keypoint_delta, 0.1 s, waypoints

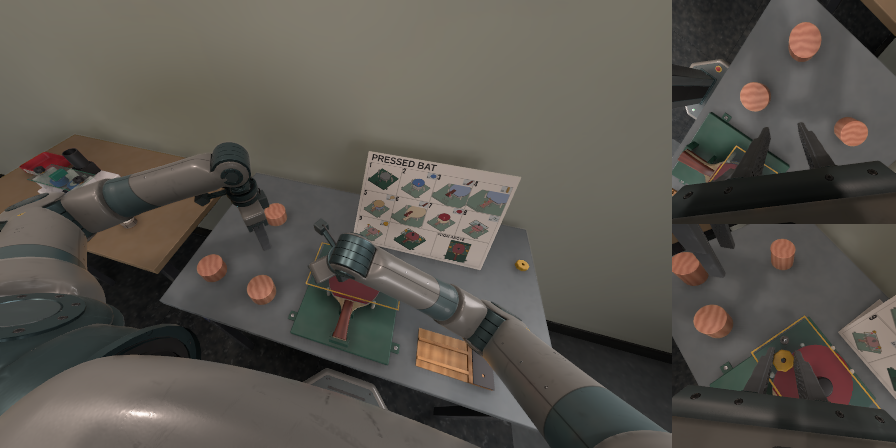R -27 624 332, -22 89 39, 87 0 49, 35. L -210 576 397, 1 100 0, -49 1 87, 51. Base. Camera 1564, 0 79 61, 100 0 0

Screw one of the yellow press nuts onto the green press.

R483504530508499506491500496 L500500500500500500500500500 B500500500
